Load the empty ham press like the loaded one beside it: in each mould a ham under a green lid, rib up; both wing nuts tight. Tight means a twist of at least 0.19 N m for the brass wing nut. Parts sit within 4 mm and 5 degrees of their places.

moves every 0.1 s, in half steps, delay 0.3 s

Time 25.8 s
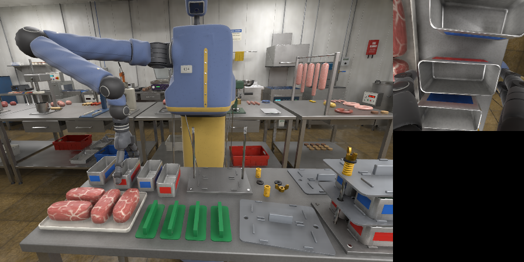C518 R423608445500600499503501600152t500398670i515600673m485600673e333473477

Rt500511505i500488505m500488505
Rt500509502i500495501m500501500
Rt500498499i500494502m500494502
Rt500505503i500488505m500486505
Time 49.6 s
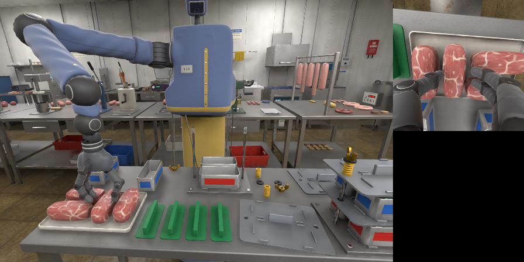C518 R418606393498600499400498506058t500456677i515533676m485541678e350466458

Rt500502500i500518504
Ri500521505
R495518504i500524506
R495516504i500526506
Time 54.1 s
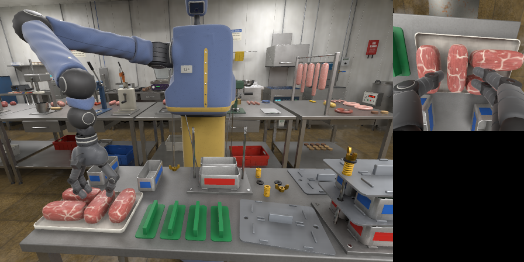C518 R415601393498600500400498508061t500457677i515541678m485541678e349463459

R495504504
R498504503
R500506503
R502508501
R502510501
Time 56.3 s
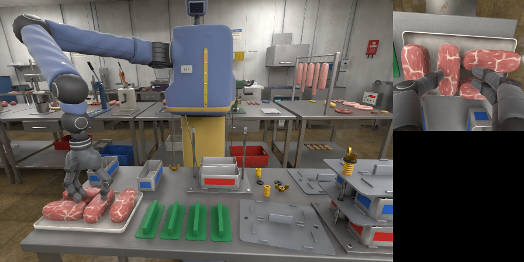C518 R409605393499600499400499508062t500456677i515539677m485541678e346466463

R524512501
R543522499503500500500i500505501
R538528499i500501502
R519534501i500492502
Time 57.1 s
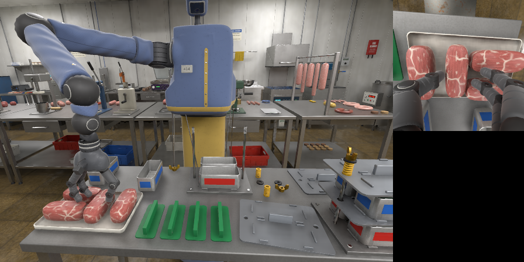C518 R415606393493600499401493509068t500458677i515557676m485541678e352466457

Ri500476502
R505536504i500475502
Ri500474502
Ri500472502
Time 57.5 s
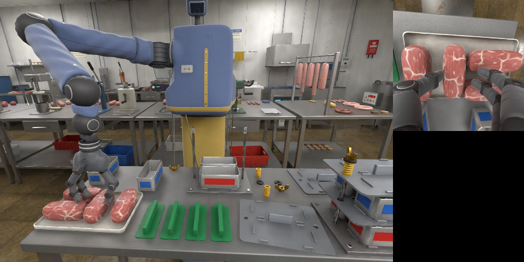C518 R413606393492600499401492509067t500456677i515552677m485541678e352466456

Ri500470501
R506530505i500469501
R506518505i500468500
R508508506t500502500i500468499
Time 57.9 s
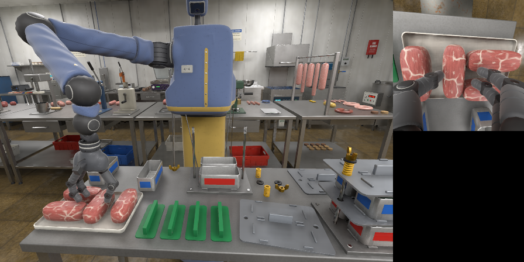C518 R413606392491600499401491509067t500456677i515550678m485541678e352466456

R509502504i500468497e471508526
R508500506t500501500i500474496
R505498506i500496498
Rt500499500i500515501
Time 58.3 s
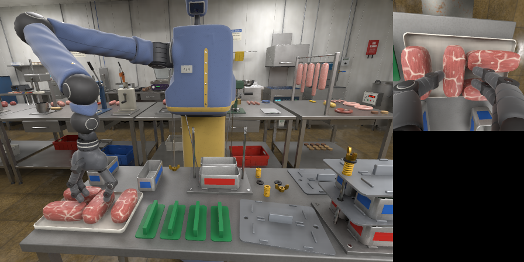C518 R413605392494600499401494509055t500457677i515528679m485541678e351465457

Ri500520501
Ri500517501
hold
R503496500i500505500
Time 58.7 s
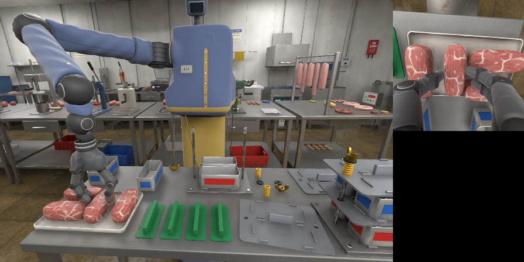C518 R414605393498600501400498508055t500457677i515528678m485541678e349466459

R502480501i500505500
R502464501
R506460502i500502500
R506470502
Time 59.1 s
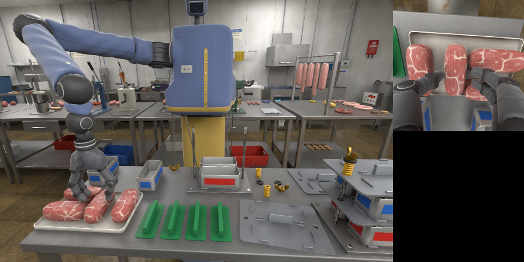C518 R414604393499600501400499508061t500457677i515540678m485541678e348465460

R507484500500500500500i500499500
R508496499
R508510499
R506522502
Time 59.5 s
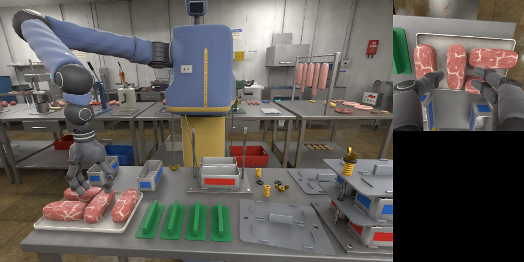C518 R414598393499600500400499508062t500457677i515542678m485541678e348462461

R503518502
hold
R502498501
hold
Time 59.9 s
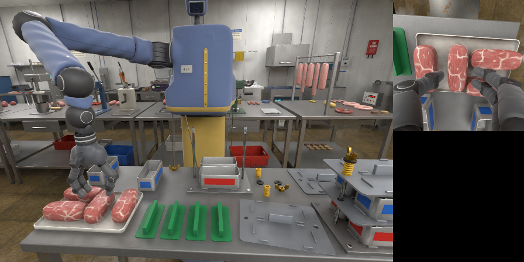C518 R415601393499600501400499508062t500457677i515541678m485541678e349464460

hold
R499500502
R496502502498498499500
R495502504
R494502505499498502500
R496506505
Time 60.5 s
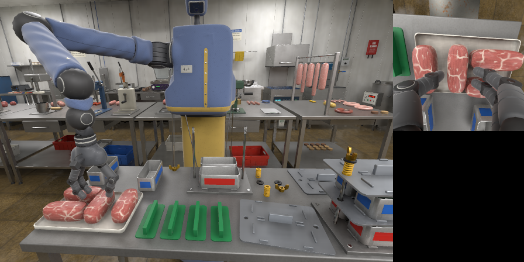C518 R415602392499600500400499508062t500457677i515541678m485541678e348465460

R500508503
R502510501
R502510501
R502510501
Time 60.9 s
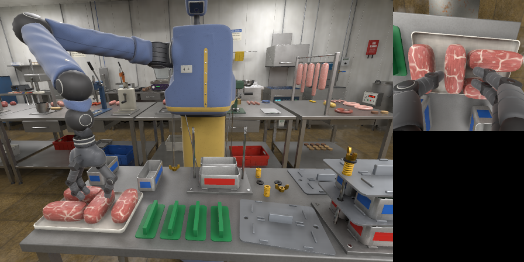C518 R413603393499600500400499506062t500457677i515541678m485541678e348465461

R503496502
Ri500501501
hold
hold
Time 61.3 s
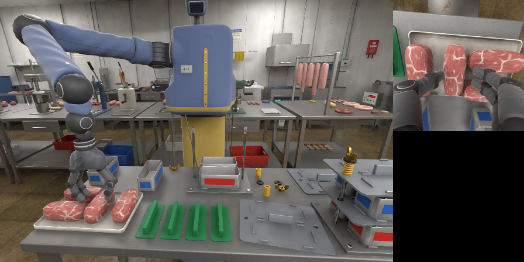C518 R413605393498600500400498507062t500457677i515541677m485541678e348466460

hold
hold
R493500502
R485502504
R478502503
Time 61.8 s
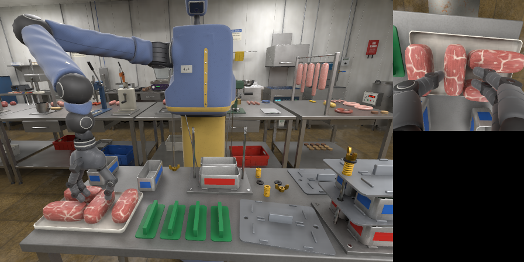C518 R413605393499600500400499506062t500457677i515542678m485541678e348466460

R478500503
R485500504
Rt500501500i500503501
Ri500504501
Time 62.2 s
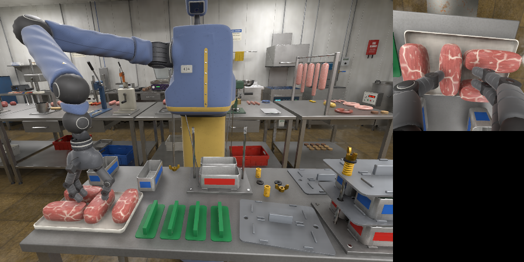C518 R410605393499600499400499506061t500457677i515539678m485541678e346466462

hold
R503502502t500503500i500505501
R514504501
R526508499i500505501
R533516499501500498500
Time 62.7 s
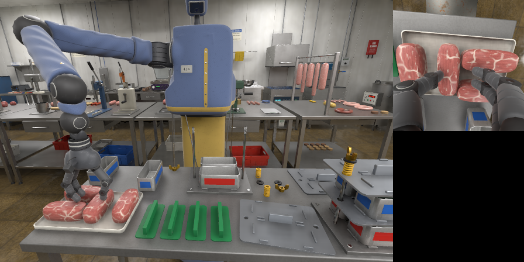C518 R409605393499600499400499506062t500456677i515540678m485541678e345466463

R531524498
R523534499i500493501
R514540501t500499500i500487502
R508540503i500481503
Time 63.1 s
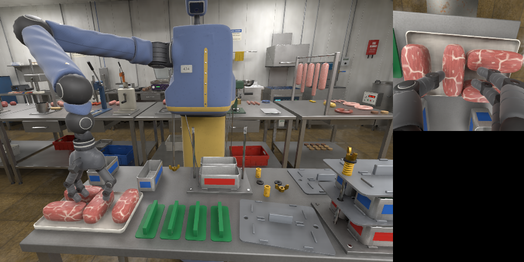C518 R413605393497600499400497507066t500458677i515553677m485541678e348467460

R505536504504498488500i500476503
Ri500473503
Ri500470503
Ri500467502
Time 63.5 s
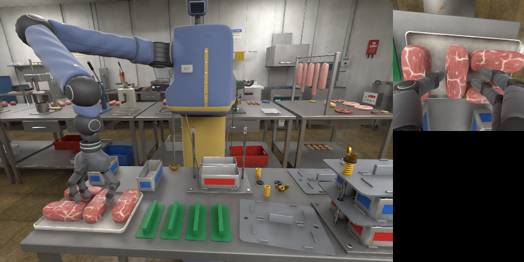C518 R414606392492600498401492508069t500458677i515558676m485541678e352467456

R508528503i500465502
R508518503i500463501
R508506503i500461499
R509498504i500460497
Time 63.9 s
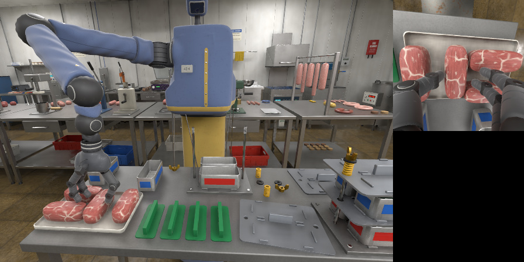C518 R414606392490600498401491508068t500458677i515556677m485541678e353467455

R510496507i500465495e475504524
R505496506i500494498e483502517
Ri500507500e485504514
Ri500519501
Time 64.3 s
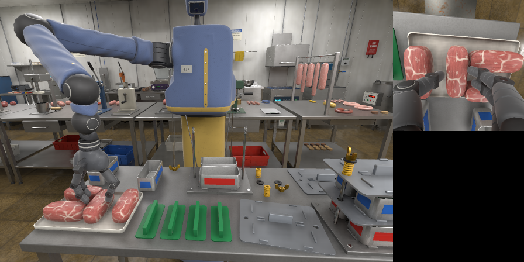C518 R415606392496600500400496507051t500457677i515520677m485541678e350466458

Ri500519501
R503496500i500514501
hold
Ri500504500
